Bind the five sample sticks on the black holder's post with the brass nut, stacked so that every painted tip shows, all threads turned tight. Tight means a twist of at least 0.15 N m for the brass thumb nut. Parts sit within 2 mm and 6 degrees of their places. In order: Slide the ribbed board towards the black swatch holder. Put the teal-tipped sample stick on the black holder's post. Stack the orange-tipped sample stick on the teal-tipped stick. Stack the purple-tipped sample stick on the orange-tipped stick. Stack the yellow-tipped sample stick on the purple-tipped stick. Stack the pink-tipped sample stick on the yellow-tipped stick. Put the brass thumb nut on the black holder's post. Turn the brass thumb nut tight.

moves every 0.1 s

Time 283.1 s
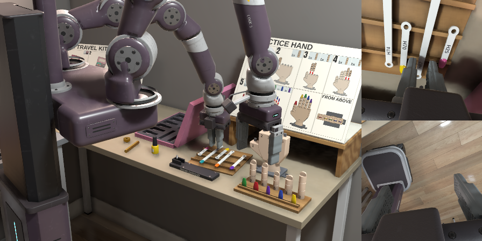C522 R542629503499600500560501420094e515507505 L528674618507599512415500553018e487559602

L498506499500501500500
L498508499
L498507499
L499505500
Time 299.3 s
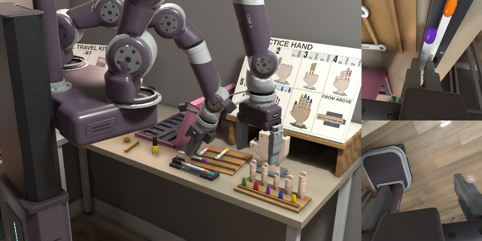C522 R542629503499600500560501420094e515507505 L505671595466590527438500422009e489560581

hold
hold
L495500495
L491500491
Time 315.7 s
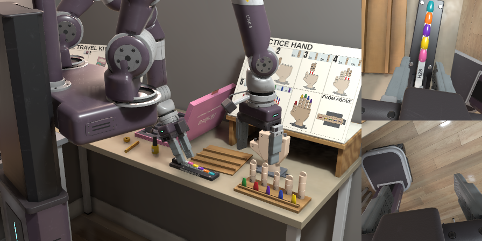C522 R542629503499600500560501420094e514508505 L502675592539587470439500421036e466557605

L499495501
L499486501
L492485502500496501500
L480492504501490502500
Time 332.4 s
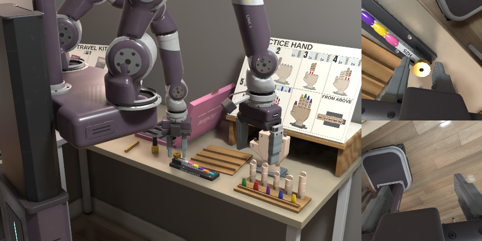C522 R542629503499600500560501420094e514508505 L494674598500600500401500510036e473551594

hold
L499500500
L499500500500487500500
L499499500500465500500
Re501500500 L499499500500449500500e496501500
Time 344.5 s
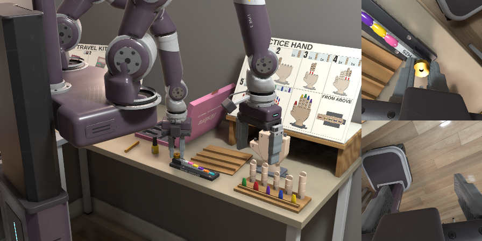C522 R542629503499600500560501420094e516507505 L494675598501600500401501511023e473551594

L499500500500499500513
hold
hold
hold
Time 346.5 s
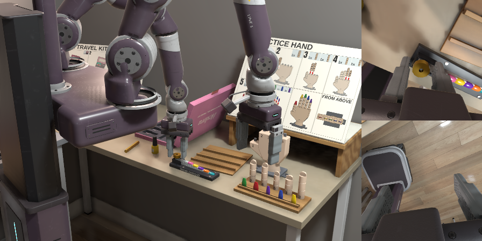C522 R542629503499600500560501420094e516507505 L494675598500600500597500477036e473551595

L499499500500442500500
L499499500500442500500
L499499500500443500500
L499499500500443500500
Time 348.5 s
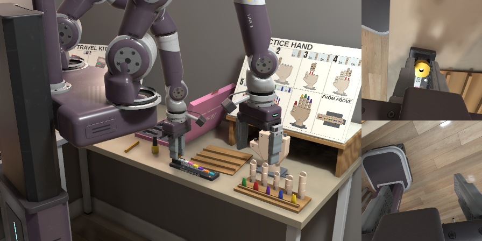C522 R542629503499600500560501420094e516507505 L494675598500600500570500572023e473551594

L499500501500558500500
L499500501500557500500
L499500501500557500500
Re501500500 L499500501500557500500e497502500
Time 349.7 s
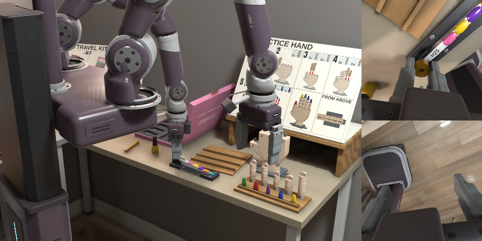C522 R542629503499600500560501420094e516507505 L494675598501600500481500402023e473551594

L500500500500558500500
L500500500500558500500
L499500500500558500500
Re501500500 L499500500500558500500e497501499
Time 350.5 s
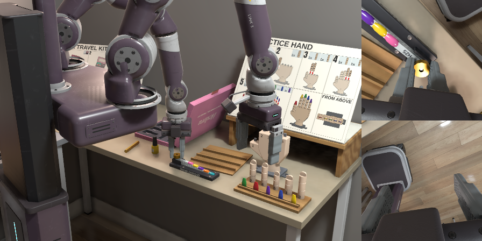C522 R542629503499600500560501420094e517507505 L494675598501600500400501509023e473551594

hold
hold
L499500500500500500513
hold
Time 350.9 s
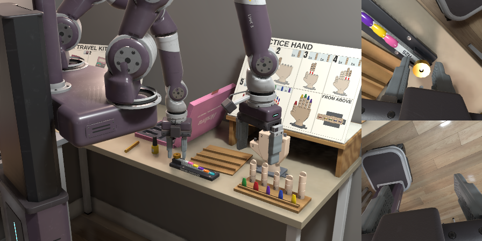C522 R542629503499600500560501420094e517507505 L494675598500600500401500511036e473552594

L499499500
hold
L499499500500496500500
L499499500500478500500
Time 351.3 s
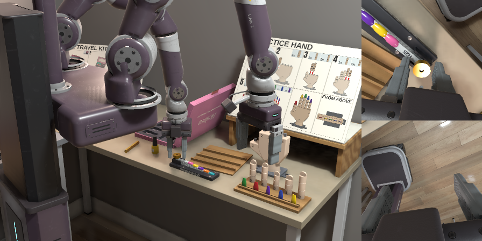C522 R542629503499600500560501420094e516507505 L494675598500600500400500505036e473552594

L499499500500458500500
L499499501500449500500
L499500501500448500500
L499499500500448500500
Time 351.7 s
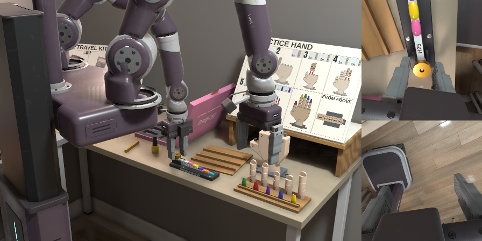C522 R542629503499600500560501420094e516507505 L494675598500600500423500436036e473552595

L499499500500447500500
L499499500500447500500
L498500500500447500500
L498499500500447500500
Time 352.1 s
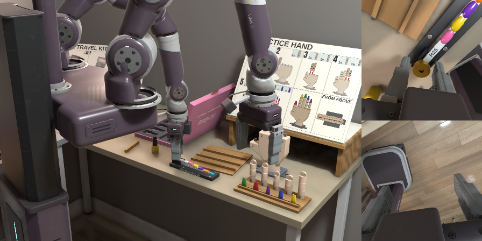C522 R542629503499600500560501420094e516507505 L494675598500600500491500400036e474551595

L498499500500447500500
Re501500500 L499499500500447500500e497501499
L499500500500447500500
L499499500500448500500
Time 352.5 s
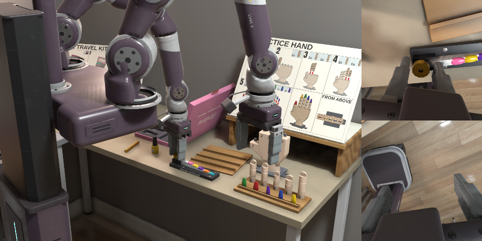C522 R542629503499600500560501420094e517507505 L494675598500600500564500423036e473552594

L498499500500448500500
L499499500500447500500
L499500500500451500500
L499500500500469499500
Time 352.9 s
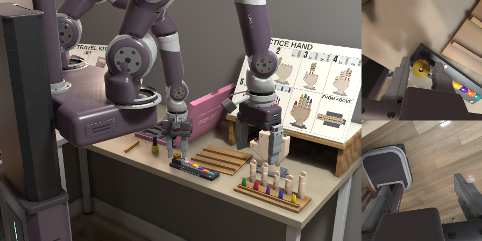C522 R542629503499600500560501420094e517507505 L494675598500600500599500485036e473551595

hold
hold
L499499500500500500500
hold
hold
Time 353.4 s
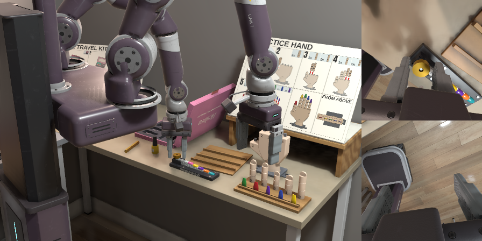C522 R542629503499600500560501420094e517507505 L494675598500600500599500490036e473551595

L499499501500501500494
hold
L499499500500500500494
hold
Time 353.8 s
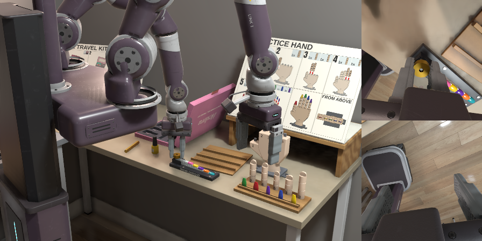C522 R542629503499600500560501420094e517507505 L494675598500600500599500489024e473551595

L499499500500500500494
hold
L499499500500503500494
L499500500500520500500
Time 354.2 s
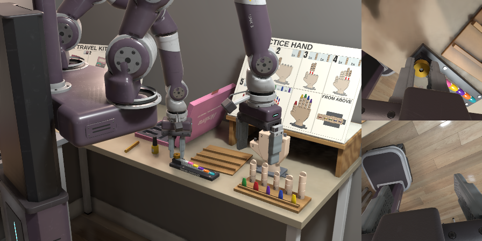C522 R542629503499600500560501420094e517507505 L494675598500600500599500484023e473551595

L499500500500539500500
L499500500500548500500
L499500500500549500500
L499500500500550500500
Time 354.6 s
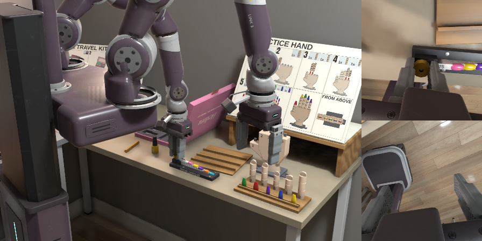C522 R542629503499600500560501420094e517507505 L494675598500600500565500424023e474551595

L499500500500550500500
L499500500500550500500
L499500500500549500500
L499500500500550500500
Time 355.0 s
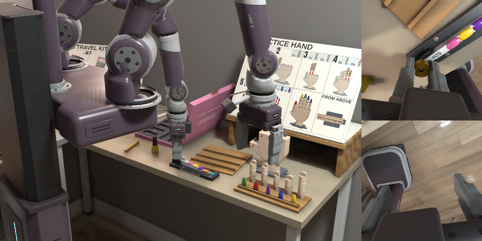C522 R542629503499600500560501420094e517507505 L494675598500600501497501400023e474551594

L499500500500550500500
L499500500500550500500
L499500500499546500500
L499500500500529500500
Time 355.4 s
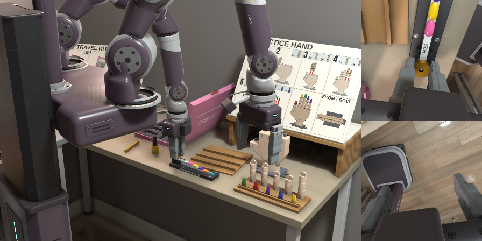C522 R542629503499600500560501420094e517507505 L494675598500600500435500424023e475551595

Re500499500 L499500500500512500500e497501499
hold
hold
L499500500500501500527
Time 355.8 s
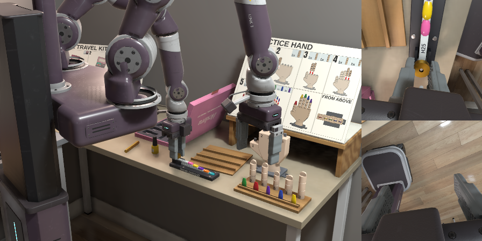C522 R542629503499600500560501420094e517507505 L494675598500600500432500427023e474551595

hold
hold
hold
L498497500
L499488500
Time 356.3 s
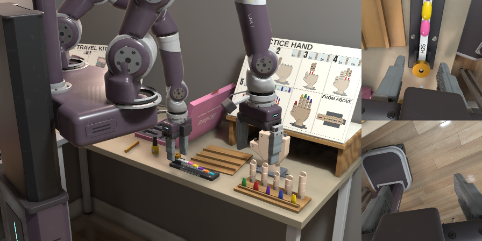C522 R542629503499600500560501420094e517507505 L494675598500600500431500427050e474551594

L499477500
L495465500
L491456499
L484452498
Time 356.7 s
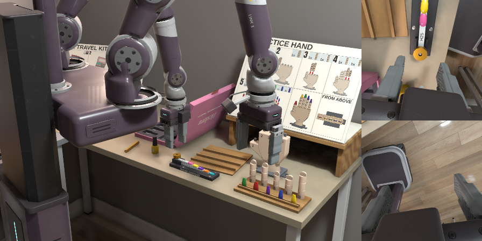C522 R543629503499600500560501420094e517507505 L493661598501600500431501427050e469538594

L478453497
L474460496
L475470496
L484483497
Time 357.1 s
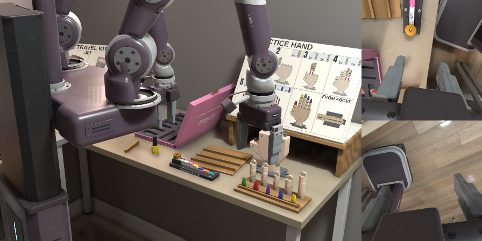C522 R542629503499600500560501420094e517507505 L484645597501600500431501427050e458522592

L493494499
hold
hold
hold
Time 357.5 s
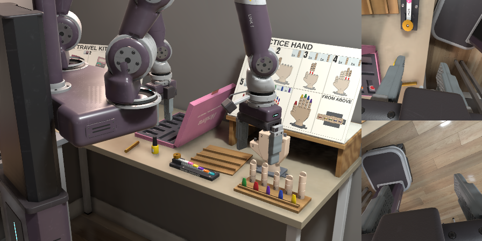C522 R543629503499600500560501420094e517507505 L482643596500600500431500427050e457521591

hold
hold
hold
hold
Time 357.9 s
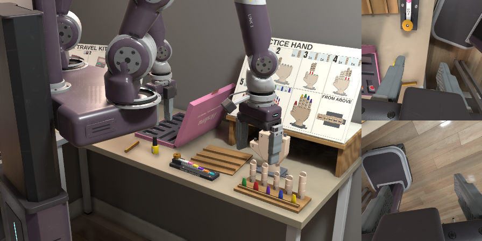C522 R542629503499600500560501420094e517507505 L482643596500600500432500427050e457521591

hold
hold
hold
hold
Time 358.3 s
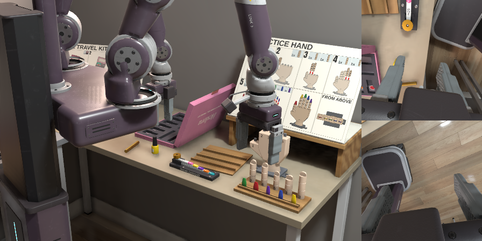C522 R542629503499600500560501420094e517507505 L482643596500600500432500427050e457521591

done
